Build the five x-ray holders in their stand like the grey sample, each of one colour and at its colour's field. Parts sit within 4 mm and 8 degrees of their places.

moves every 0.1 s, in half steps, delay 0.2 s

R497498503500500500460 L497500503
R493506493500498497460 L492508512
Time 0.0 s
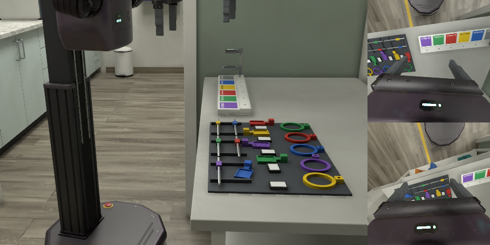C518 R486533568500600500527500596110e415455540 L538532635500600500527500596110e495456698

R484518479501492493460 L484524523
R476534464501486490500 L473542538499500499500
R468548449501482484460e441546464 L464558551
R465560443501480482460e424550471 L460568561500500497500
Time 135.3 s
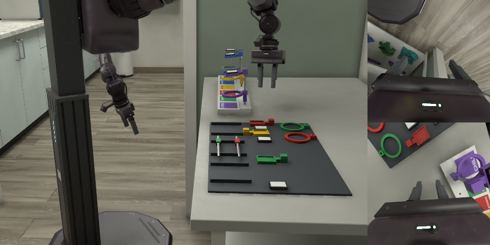C518 R571589620496598482414506551036e533492578 L436662714526596514452500588110e395539755

R499510436506536497500e486510444
R496510436506536497500
R493510434506536497500
R491512430506536497500
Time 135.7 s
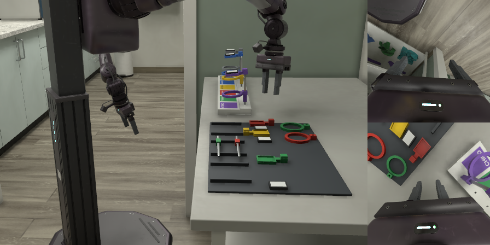C518 R572592607494599488432505573036e531495564 L436662714526596514452500588110e395539755

R488512424504536496500
R486514421504536496500
R478516417504536496500
R475516412504536496500
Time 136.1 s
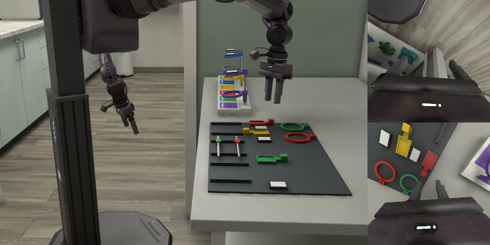C518 R571595591494600494455503589036e525499549 L436662714526596514452500588110e395539755

R472516409503534494500
R468518408503534494500
R465518411503532494500
R467516415501530496500
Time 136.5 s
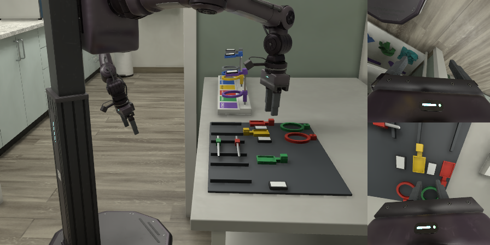C518 R566599572496600498481501598036e512505533 L436662714526596514452500588110e395539755

R472514433500522497500
R480510454500514497500
R489502476499508499500e485502489
Re499492499
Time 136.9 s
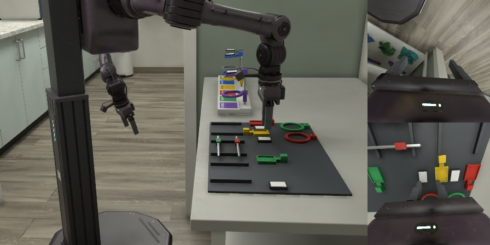C518 R559603554500600500503500600036e497513522 L436662714526596514452500588110e395539755

R497498503500500500500
hold
hold
hold
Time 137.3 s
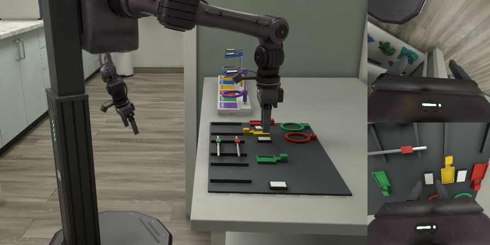C518 R558603551500600500506500600036e495513520 L436662714526596514452500588110e395539755

hold
R496500502
hold
hold
hold
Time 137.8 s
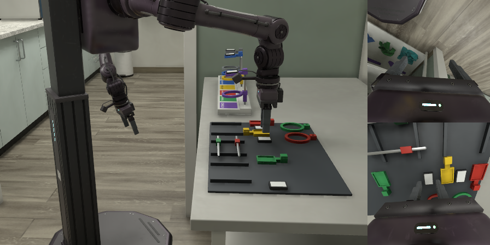C518 R558603551500600500506500600036e495513520 L436662714526596514452500588110e395539755

R499514499
R500532500
R500536500
R499528501
R497514500
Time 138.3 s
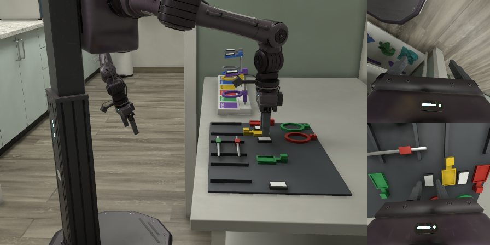C518 R558607551500600500506500600036e496513521 L436662714526596514452500588110e395539755

hold
R497498500
R499498501500500500490
hold
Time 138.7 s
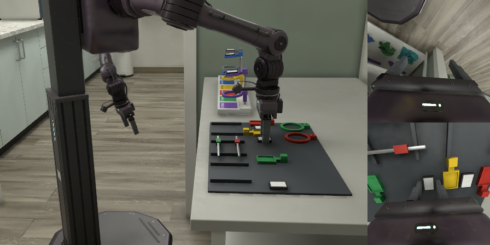C518 R558611551500600500506500600036e497513522 L436662714526596514452500588110e395539755

hold
hold
hold
hold
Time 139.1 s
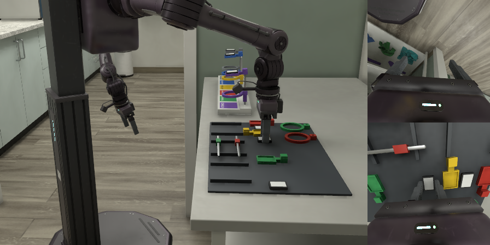C518 R558611551500600500506500600031e497513522 L436662714526596514452500588110e395539755

R497484500
R497470503
R498466517500498500500
R500472533500496500500
R499488548500494500500
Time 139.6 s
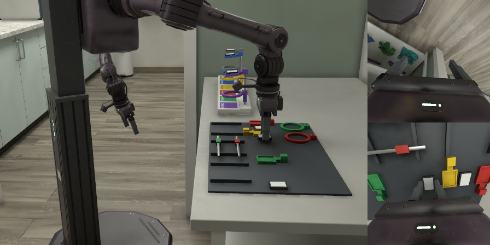C518 R558608551500600500506500600030e496513521 L436662714526596514452500588110e395539755

R492502556500494500500
R493510548500494500500
R496510534500496500500
R497506519
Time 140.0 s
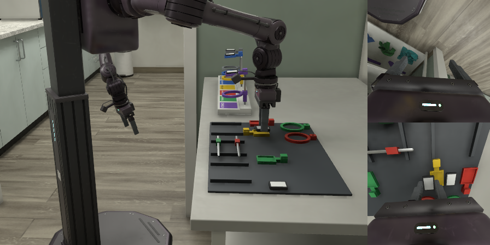C518 R558606561500600500502500600030e500512523 L436662714526596514452500588110e395539755

hold
hold
hold
R500504500501498499500
